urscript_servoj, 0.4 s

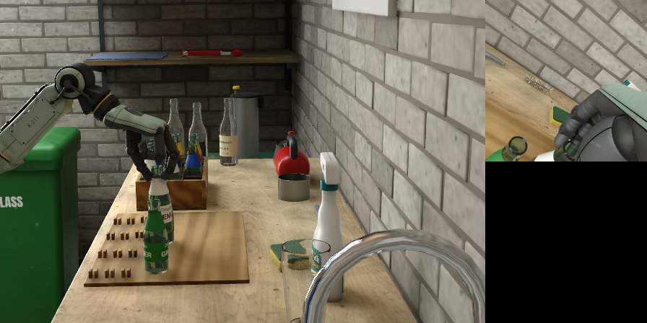R joints 83 8 124 2 -85 -2, 177 -528 1089, 4 -19 -98, 18 -97 19, 17, tips 20 36 148, 30 73 149, 8 73 150, -14 49 74. Torso joints 770. Base. Camera -1303 -1178 1466, 93 29 -22, 29 -96 -1
servoj([1.4430, 0.1464, 2.1723, 0.0423, -1.4815, -0.0408])
rq_move(217)
set_thumb([0.020, 0.036, 0.148])
set_index([0.030, 0.073, 0.149])
set_middle([0.008, 0.073, 0.150])
set_ring([-0.014, 0.049, 0.074])
set_torso([0.770])
set_base([0.000, 0.000, 0.0000])

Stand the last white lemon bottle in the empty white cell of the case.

servoj([1.4534, 0.3428, 2.2752, 0.0899, -1.7916, -0.0517])
rq_move(252)
set_thumb([0.021, 0.056, 0.142])
set_index([0.029, 0.063, 0.146])
set_middle([0.008, 0.064, 0.146])
set_ring([-0.014, 0.051, 0.069])
set_base([0.000, 0.000, -0.0001])
